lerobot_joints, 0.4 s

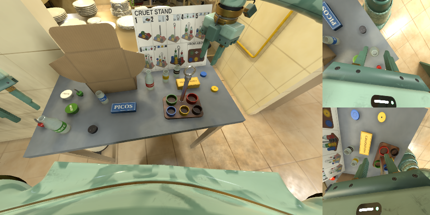R joints 111 33 -91 88 -119 117 70, 528 -161 213, 0 1 -100, -80 -61 -1, 46. L joints 91 99 -77 115 162 -128 -62, 287 436 173, -24 -33 -91, -79 61 -1, 46. Torso joints 310. Base. Camera 145 3 470, 51 2 -86, 4 -100 0
{"right_j1.pos": 110.5, "right_j2.pos": 32.6, "right_j3.pos": -91.2, "right_j4.pos": 88.3, "right_j5.pos": -118.7, "right_j6.pos": 116.8, "right_j7.pos": 69.7, "right_grip.pos": 42, "left_j1.pos": 91.1, "left_j2.pos": 99.0, "left_j3.pos": -77.1, "left_j4.pos": 114.6, "left_j5.pos": 162.2, "left_j6.pos": -128.3, "left_j7.pos": -62.4, "left_grip.pos": 42, "t1.pos": 310.0, "forward.pos": 0.0, "left.pos": 0.0, "turn_left.pos": 0.0}

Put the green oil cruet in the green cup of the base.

{"right_j1.pos": 110.6, "right_j2.pos": 32.6, "right_j3.pos": -91.2, "right_j4.pos": 88.4, "right_j5.pos": -118.7, "right_j6.pos": 116.8, "right_j7.pos": 69.7, "right_grip.pos": 42, "left_j1.pos": 90.0, "left_j2.pos": 98.9, "left_j3.pos": -79.8, "left_j4.pos": 113.9, "left_j5.pos": 158.2, "left_j6.pos": -125.2, "left_j7.pos": -67.2, "left_grip.pos": 42, "t1.pos": 310.0, "forward.pos": 0.0, "left.pos": 0.0, "turn_left.pos": 0.0}
